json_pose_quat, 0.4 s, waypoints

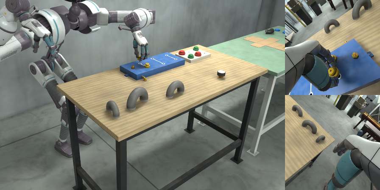R 460 -519 1129, 0 0 -100, 100 0 0, 119, tips 21 -14 152, 30 130 154, 6 130 155. L 607 131 940, 0 0 -100, -97 26 0, 29, tips 21 -33 153, 34 -82 155, 9 -82 155. Base. Camera 1589 -1395 1640, -47 74 -48, 84 54 2
{"right": {"position": [0.460, -0.519, 1.129], "rotation": [0.000, 0.707, 0.707, 0.000], "gripper": 0.119, "thumb": [0.021, -0.014, 0.152], "index": [0.030, 0.130, 0.154], "middle": [0.006, 0.130, 0.155]}, "left": {"position": [0.607, 0.131, 0.940], "rotation": [0.001, 0.609, -0.793, -0.001], "gripper": 0.029, "thumb": [0.021, -0.033, 0.153], "index": [0.034, -0.082, 0.155], "middle": [0.009, -0.082, 0.155]}, "base": [0.000, 0.000, 0.000]}

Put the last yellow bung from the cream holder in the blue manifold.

{"right": {"position": [0.461, -0.519, 1.129]}, "left": {"position": [0.607, 0.131, 0.931], "rotation": [0.003, 0.611, -0.792, 0.000], "gripper": 0.015, "thumb": [0.023, -0.049, 0.149], "index": [0.033, -0.074, 0.152], "middle": [0.009, -0.074, 0.152]}}
